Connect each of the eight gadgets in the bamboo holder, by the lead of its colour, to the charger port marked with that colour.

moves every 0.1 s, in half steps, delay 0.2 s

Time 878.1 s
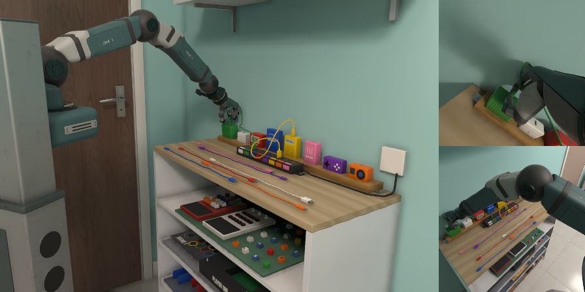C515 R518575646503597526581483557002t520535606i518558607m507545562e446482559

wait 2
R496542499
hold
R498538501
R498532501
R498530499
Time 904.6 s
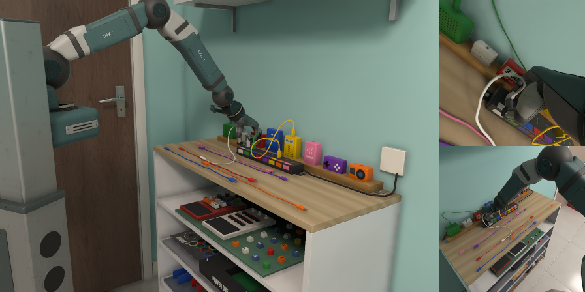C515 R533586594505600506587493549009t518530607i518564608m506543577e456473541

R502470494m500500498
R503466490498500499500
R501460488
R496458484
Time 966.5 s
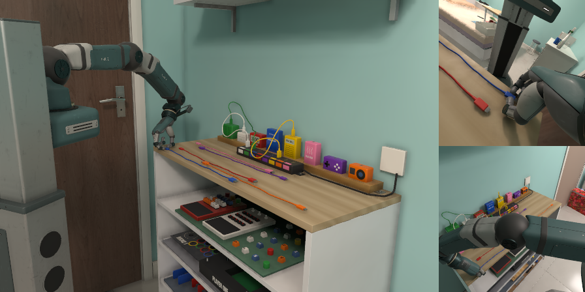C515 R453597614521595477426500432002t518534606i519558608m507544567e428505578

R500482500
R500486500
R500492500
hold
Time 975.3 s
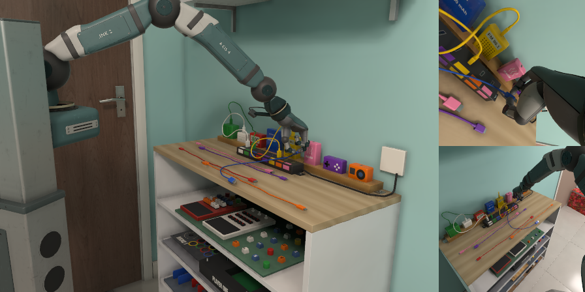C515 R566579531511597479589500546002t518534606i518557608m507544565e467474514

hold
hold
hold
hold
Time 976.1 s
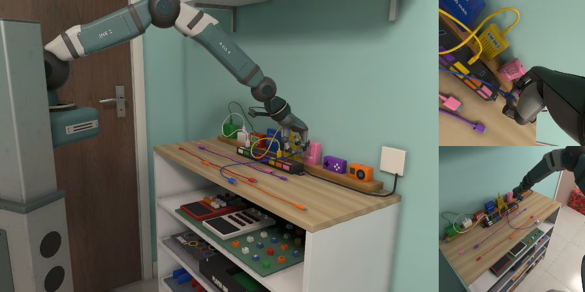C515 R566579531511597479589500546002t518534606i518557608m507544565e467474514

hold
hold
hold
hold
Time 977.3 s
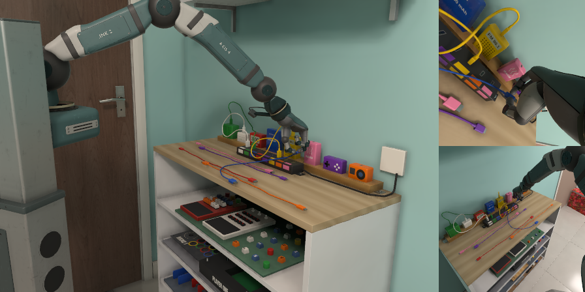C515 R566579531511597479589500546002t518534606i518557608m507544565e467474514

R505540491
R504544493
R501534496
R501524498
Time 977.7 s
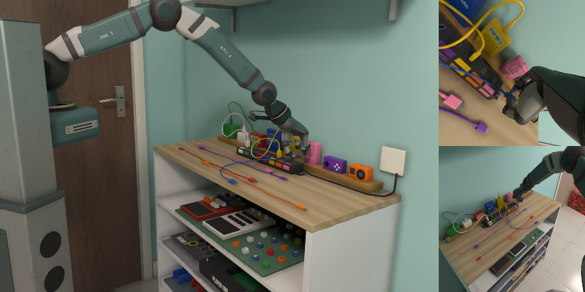C515 R566585530511597478589500546002t518534606i518557608m507544565e469479513

R498516499
R500508500500500500500
hold
Rt500503499i501496498
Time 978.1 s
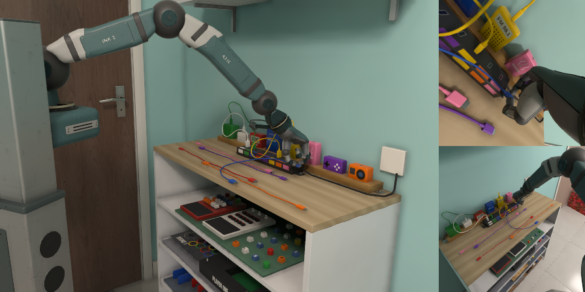C515 R567589530511597478589500546002t518534606i518557608m507544565e470481514

hold
R498502499i501495497m500501499
R498506499t501504498
R498510499
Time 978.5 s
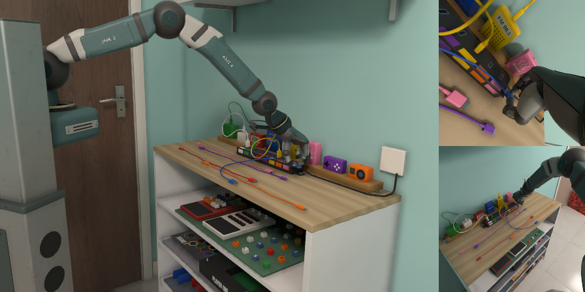C515 R567589530511597478589500546002t517534606i519557608m507544565e470481514

R498512501m500500499
R499512502
R499512502
R500510500
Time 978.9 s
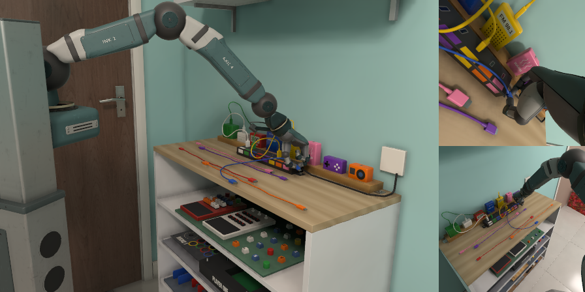C515 R566591529511597478589500546002t517534606i518557608m507545564e470482514

R500508500
R500506500t501503499i501496498
R500504500
hold
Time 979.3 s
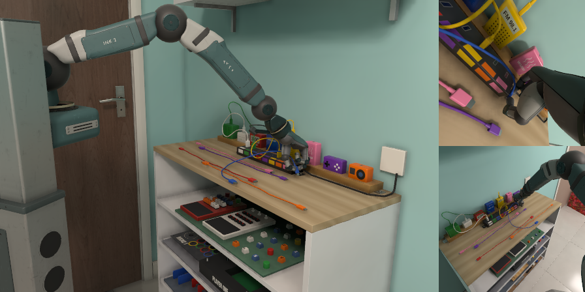C515 R566593530511597478589500546002t517534606i518557608m507545563e471484514

Rm500500501
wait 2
R500502500
Rt501502499
R498504501i500497499m500499501
R497504503m500499502
R497504503
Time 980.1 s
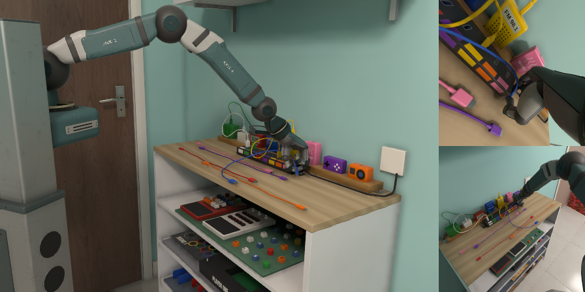C515 R566594530511597478589500546002t517534606i519557608m507545564e471484514

R497504503m500500502
R497504503500500500500
hold
R498502501
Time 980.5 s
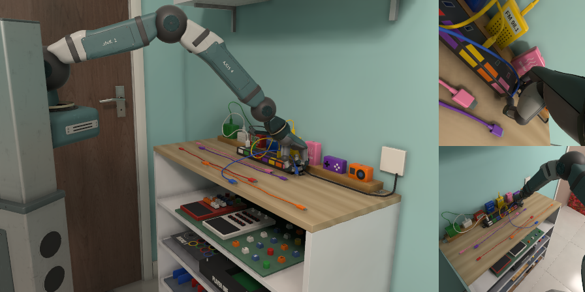C515 R566594530511597479589500546002t517534606i518557608m507544566e471484514

R498502501
hold
hold
hold
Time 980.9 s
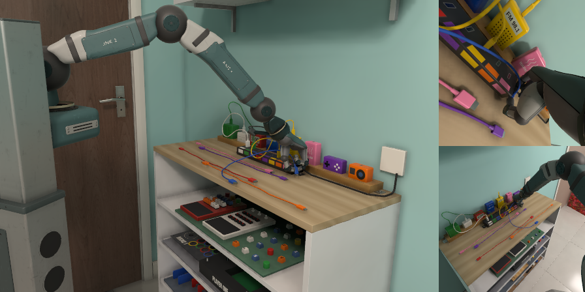C515 R566594531511597479589500546002t517534606i518557608m507544567e471484514

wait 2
Rt502504498i501495497m500500501
R500500500t502507497i502492496m499500500
R501498498t502509496i502491495m500500498
R501494496m500500497
R502484494i501491495
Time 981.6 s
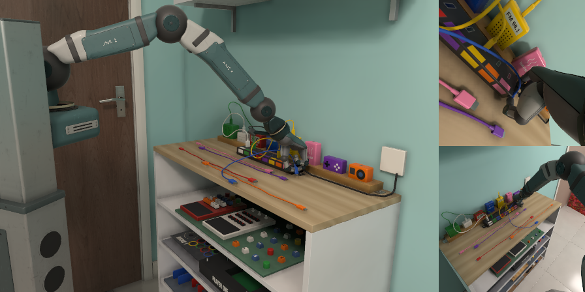C515 R566594531511597479589500546002t518534606i519557608m506544567e471484514

R502476494t501508497i501492496m500501498
R501466496t501505498i501495497m500501498
R499458502t501504498
R498460514498494499500
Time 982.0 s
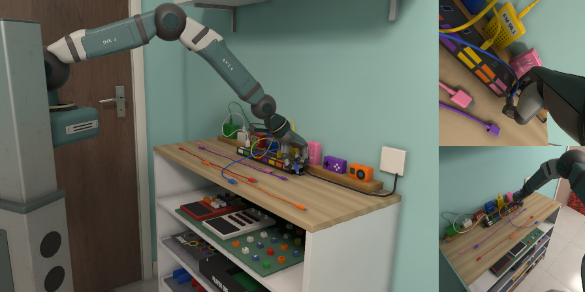C515 R566590530511597478589500546002t518534607i519557608m507545564e469481514

R496464528497490497500
R495482540495486496500m500500501
R495498546493484496500
R497508549493482496500
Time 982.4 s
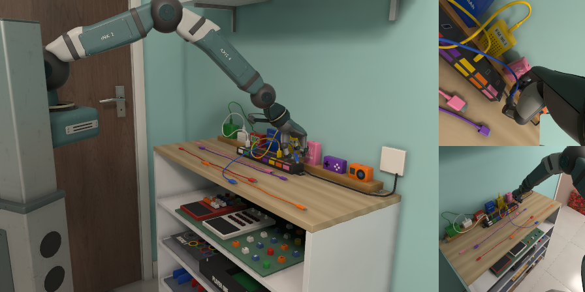C515 R566582534514596477587500550002t519534606i519557608m507545563e467476516

R498508545493484496500
R496506530497490497500
hold
hold
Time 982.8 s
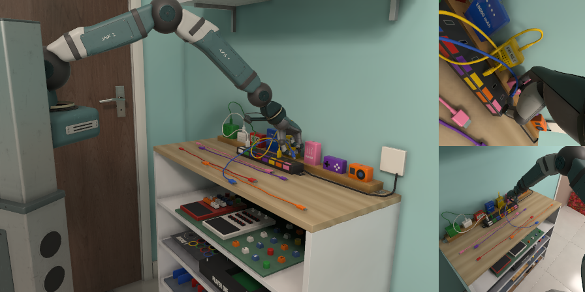C515 R565584543519595474580500560002t519534606i519557608m507545564e467478520

hold
hold
R501508502502502501500t500503499i500496498
R501516502504504499500m500500501
R502518501504504499500i500497498m500499502
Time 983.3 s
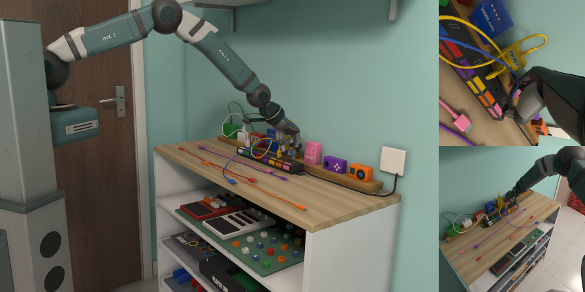C515 R565584544520595475580500560002t519534606i519557608m507545564e467478520

R500512500i500497499
R501506498m500499502
R501504498m500500502
R503502497
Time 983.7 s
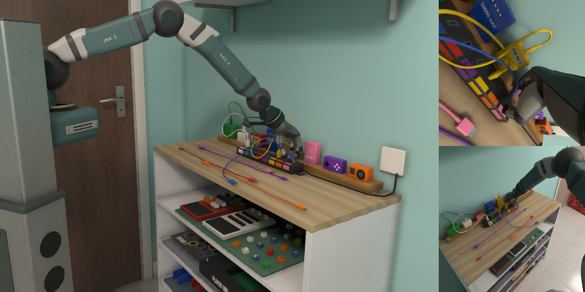C515 R565587544519595476581498559002t518534607i518557608m507544565e468480520

R504500495498500499500
R504498495m500500501
R502498494
R502498494
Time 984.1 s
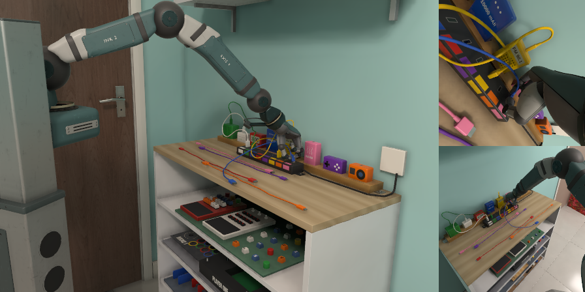C515 R566587543519595476581498559002t518534607i518557608m507544567e468481520

R504500495
R504500495
R504500495
hold
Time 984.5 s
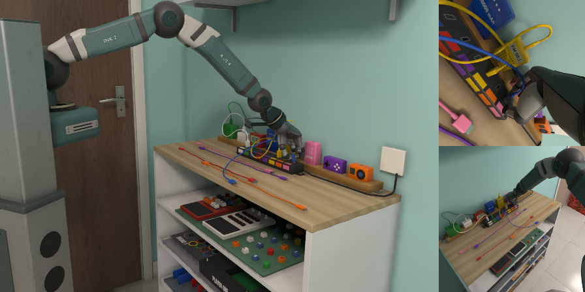C515 R566587542520595475581499558002t518534607i518557608m507544568e468481519

R501500498
hold
hold
hold
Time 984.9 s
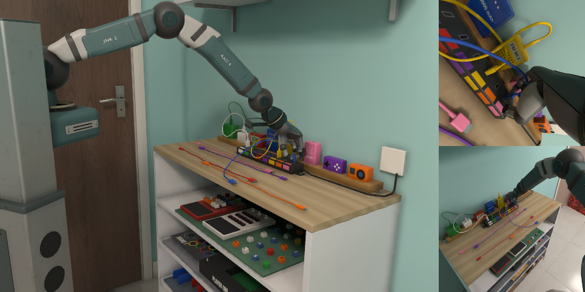C515 R567587542520595475581499558002t518534607i518557608m507544568e468481519

Rt500506497i501494497m500500501
Rt500510495i502491495m500500499
Rt501512494i503488493m500500498
Rt501512494m500500497
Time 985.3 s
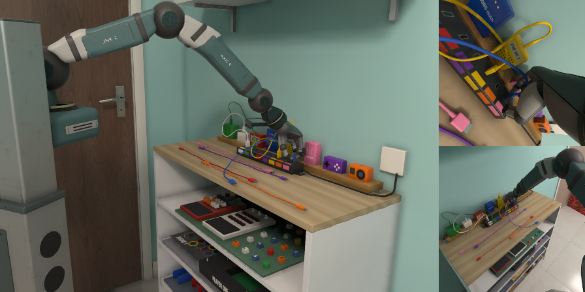C515 R567587542520595475581499558002t518534606i518557608m507544568e468481519

R500498500m500500497
R500494500
R499488502m500501498
R498484501
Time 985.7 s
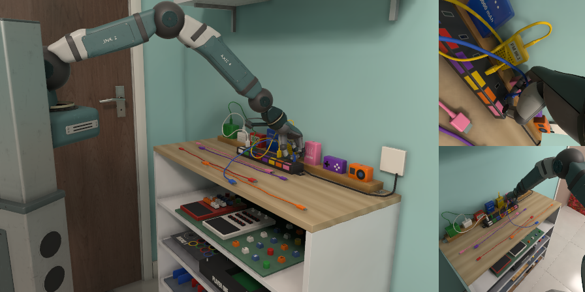C515 R567587542519595475581499558001t518534606i518557608m507544565e468480519

R498480501
R500480500
R500488500
hold
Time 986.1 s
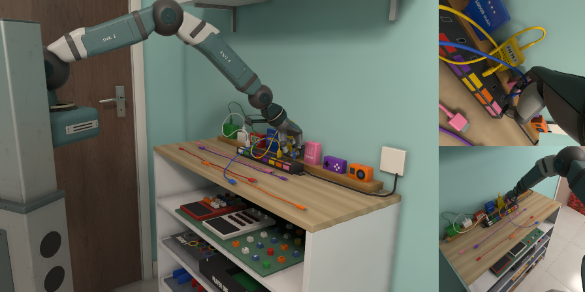C515 R567583542520595475581499558002t518534606i519557608m507545563e467478519

hold
hold
hold
R490468491503502497500
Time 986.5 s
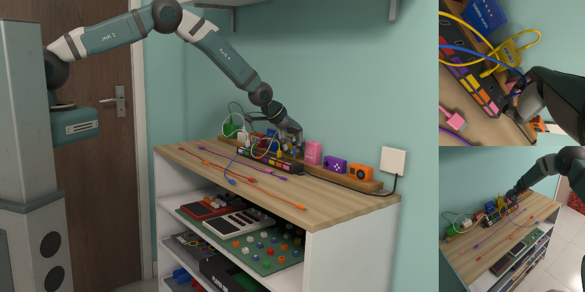C515 R567582542519595475581499558002t518534606i519557608m507545563e467478519

R475436485505506495500
R455422481508508494500t501514493i503487492
R438428483510508494500t501512494i503488493m500500499
R422436491510508494500t501515492i503486491
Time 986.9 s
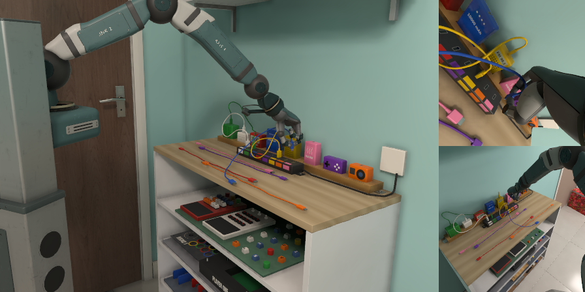C515 R562572539522595478583494555002t518534606i518557608m507545563e461466517

R412446504510504494500t502517490i504484489
R412460533510500493500t502520488i504482487
R421474561512494493500t503522487i505480486
R435486584512490495500t503524485i505478484
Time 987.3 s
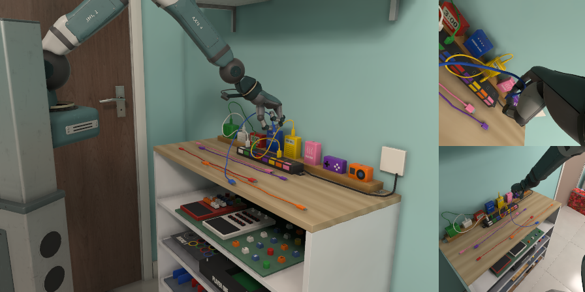C515 R544560541527595485584485552002t518534606i518557608m507545562e448450516

R449492594511488497500t503525483i505477482
R475496597512490495500
R505498593514494496500t502521486i504479485
R537502583513498497500t502517489i504483488
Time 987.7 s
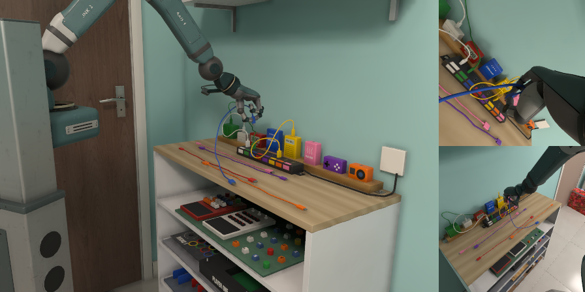C515 R534557560532595495579477556001t518535607i519557609m507545562e442447521

R557502570511500497500t501513492i502486491m500501499
R567502558510502494500t501514492
R568502552510502494500t501516491i503484490
R568504548509504496500t502519489i502482488m500500501
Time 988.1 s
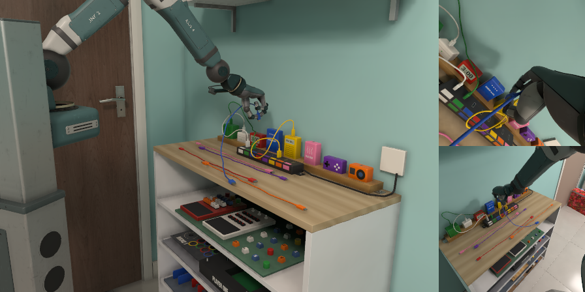C515 R545558575534594503578470554002t518535607i520557609m507546562e449455528

R564506539509504496500t503521487i503480485
R540504521t504523485i504478483
R515500506t504525483i505476481
Rt504524484i506477483
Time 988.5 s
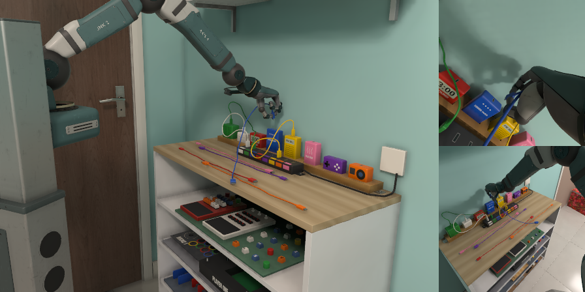C515 R557559584536593507579466551002t517535607i518557609m507546562e455464531

Rt503520487i504480486m500500499
Rt502516490i503484489m500500498
Rt502513493i503487492
Rm500499500
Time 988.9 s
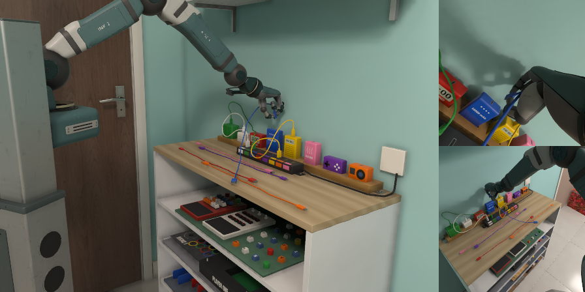C515 R557558584536593508579465551002t517535607i519557609m507546562e455465531

Rm500500501
hold
hold
hold
hold
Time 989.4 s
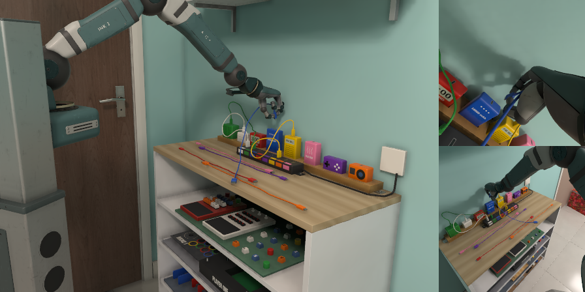C515 R557558584536593508579465551002t517535607i518557609m507546562e455465531

hold
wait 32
R501510502
R503522503
R503528503501500498500t502512494
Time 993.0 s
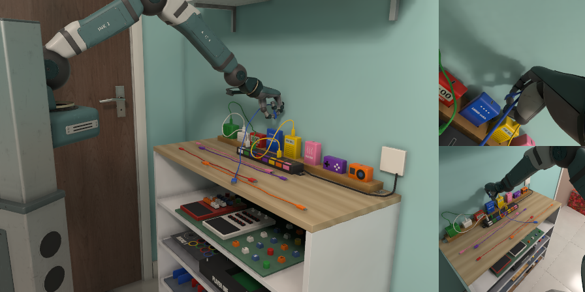C515 R557559584536593508579465551002t517535607i518557609m507546562e455465532

R503524503i502488493
R503524503
R503522503t501511494
R501516502
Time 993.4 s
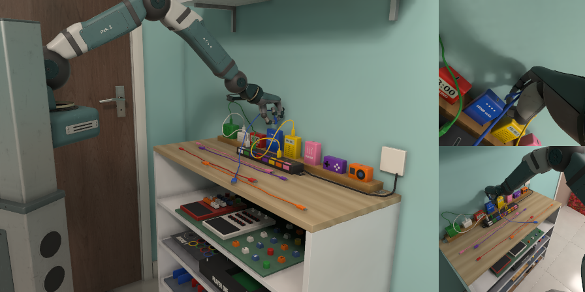C515 R558565584537593508578464551002t518535607i518557609m507546562e457469533

R499508502
R500504500
R500504500
R500504500
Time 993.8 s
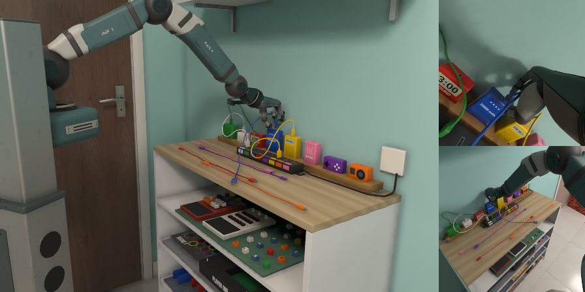C515 R558567585537593508578464551002t517535607i518557609m507546562e458471533

Rt502512494
Rt502514492i503486491
Rt502516491i503484489
Rt502518489i504482488
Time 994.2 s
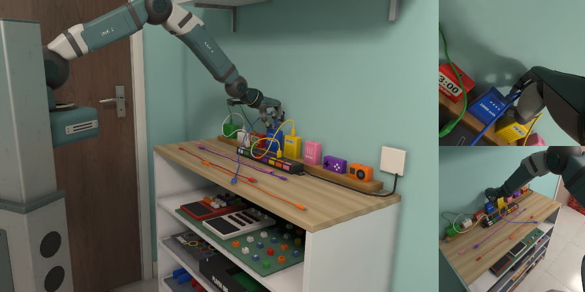C515 R558567585537593508578464551002t518535607i518557609m507546562e458471533

Rt502520488i504480486
Rt503522486i504479484
hold
hold
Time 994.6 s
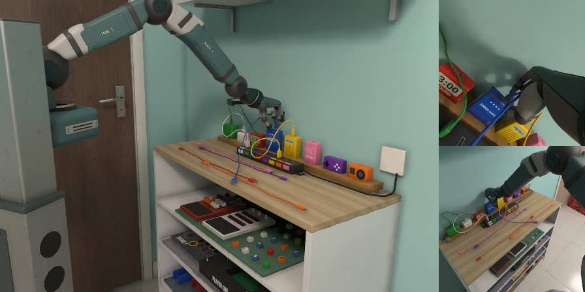C515 R558567585537593508578464551002t517535607i519557609m507546562e458471533

R500498500
R500494500
R500494500t503520488i504480486
Rt502517490i503484489
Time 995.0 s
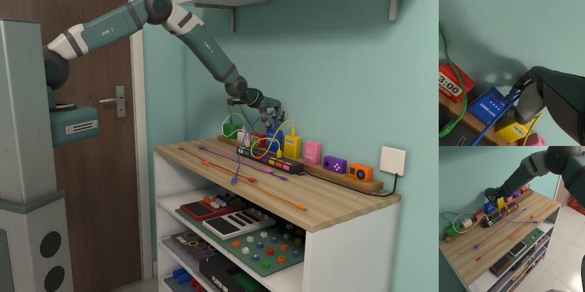C515 R558567585537593508578464551002t517535607i519557609m507546562e458470533

R497498503502500501500t501512493i502487492m500500499
R493498509501500502500t501511494i502489493
R494500507m500499500
R497504503
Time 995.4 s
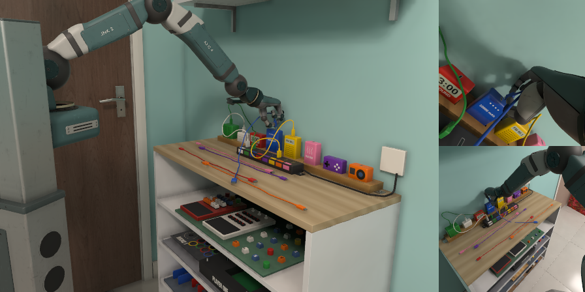C515 R558566586536593509579465551002t517535607i521557609m507546561e458470533

R500506500
R500506500
R500504500
R500504500
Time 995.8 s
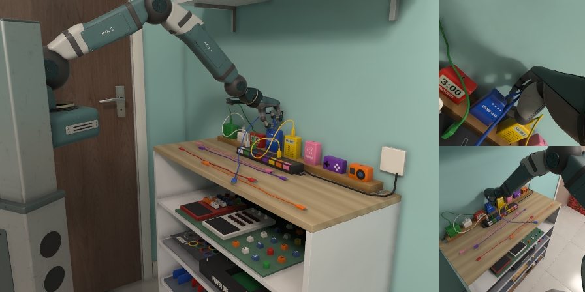C515 R557567586536593509579465551001t517534607i519557609m507545562e458470534

R500504500
Rt502512494i502488493m500500501
Rt502514492i502486491
Rt502516491i503484490
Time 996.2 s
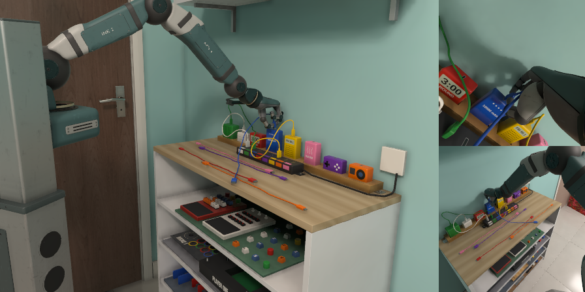C515 R557568586536593509579465551001t517535606i519557609m507545562e458471534

Rt503518490i503482488
Rt503520488i503480486
Rt504522486i504479484
R500502500
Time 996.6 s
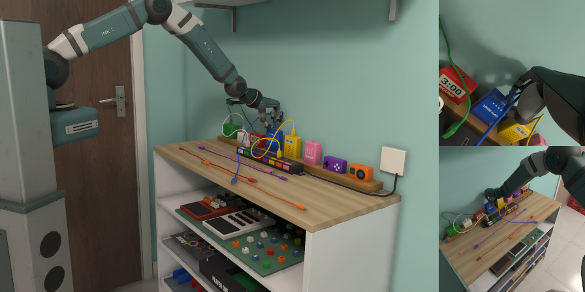C515 R557568586536593509579465551001t517535606i519557609m507545563e458471534

Rt503520488i504480486
Ri504481487
Rt502516491i503484490m500501499
Rt502512494i502488493
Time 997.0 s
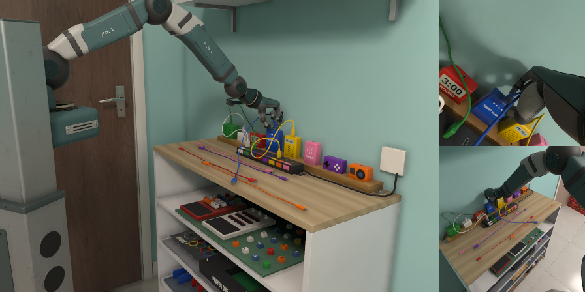C515 R557568586536593509579465551001t517535607i519557609m507545563e458471534

R500502500499500504500
R498502499496500507500t502514493i502486491
R498502499495500509500t502516491i503484489m500500501
R496502499495500511500t503518490i504482488
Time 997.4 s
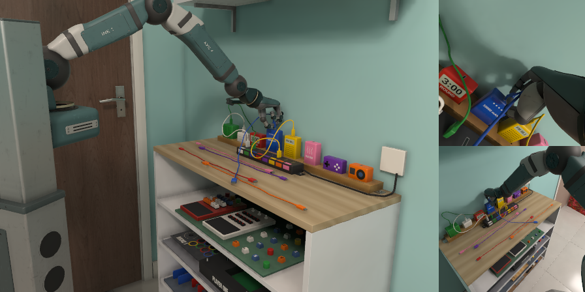C515 R557568586534594508579467551002t517535607i519557609m507546562e458471534

R496502499495500511500t503520488i502480486
R499502498495500511500t504522486i504479484
R499502498495500511500
R499502498495500511500t503520488i504480486
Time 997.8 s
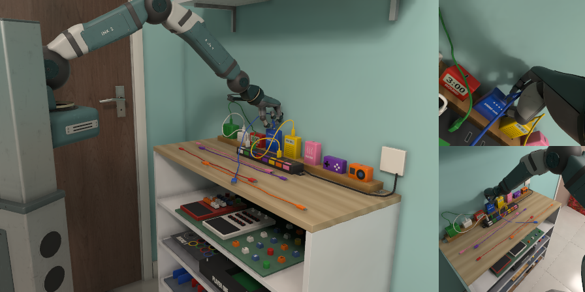C515 R556568585526596504582475552002t517535607i519557609m507546563e458470534

R497502497495500509500t503521487i504479485
R497504497t504522486i505479484
R497504497
hold
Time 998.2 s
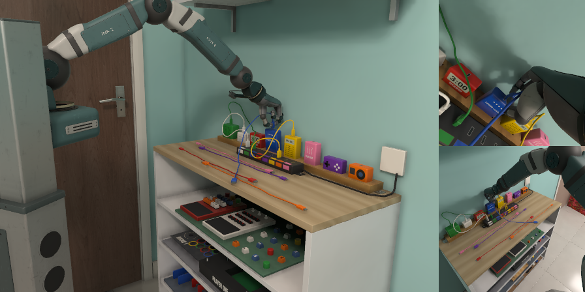C515 R555568585521598501583482553002t517535607i519557609m507546563e458470534

R498504499
R498504499
hold
hold
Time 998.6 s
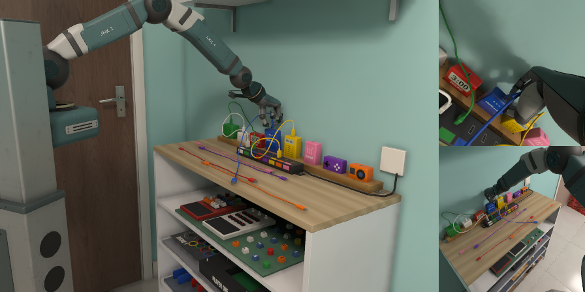C515 R555568585521598501583482553002t517535607i518557609m507546563e458470534

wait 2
Rt504526482i506475480
Rt504527481i506474479
hold
R498506499t504527480
hold
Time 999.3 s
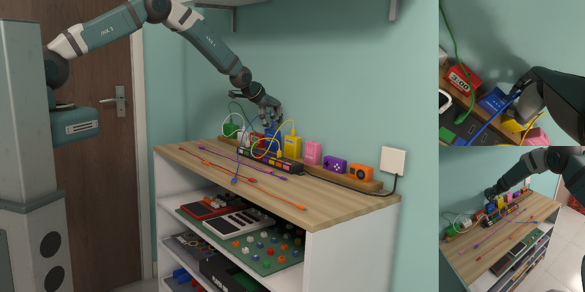C515 R555567585521598501583482553002t517535607i519557609m507546563e458470534

R498508499
hold
R500510500
hold
